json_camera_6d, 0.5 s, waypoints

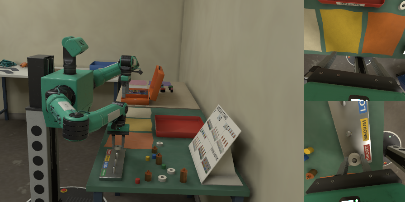R -178 239 1622, -5 96 26, -100 -5 -3, 36. L -169 -48 1975, -5 96 26, -10 25 -96, 110. Base. Camera 713, 5 -96 -26
{"right": {"position": [-0.178, 0.239, 1.622], "rotation": [0.017, 0.260, -0.965, -0.998, -0.048, -0.031], "gripper": 0.036}, "left": {"position": [-0.169, -0.048, 1.975], "rotation": [0.994, 0.075, -0.081, -0.097, 0.255, -0.962], "gripper": 0.110}, "base": [0.000, 0.000, 0.000]}

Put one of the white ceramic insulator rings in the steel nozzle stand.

{"right": {"position": [-0.179, 0.261, 1.628], "rotation": [0.017, 0.263, -0.965, -0.998, -0.047, -0.031], "gripper": 0.000}, "left": {"position": [-0.169, -0.048, 1.974], "rotation": [0.994, 0.075, -0.080, -0.097, 0.256, -0.962], "gripper": 0.110}, "base": [0.000, 0.000, 0.000]}
